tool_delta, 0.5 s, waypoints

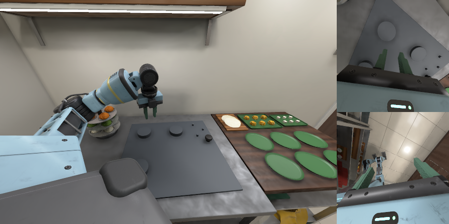R 399 159 -253, 0 100 0, 66 0 -75, 110. L -91 313 476, -6 99 11, 90 1 44, 32. Base. Head 49 32. Camera 1312, 0 52 85, 100 0 0

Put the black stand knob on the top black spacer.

R500500500500500500500 L401661533502491473522 B500500500
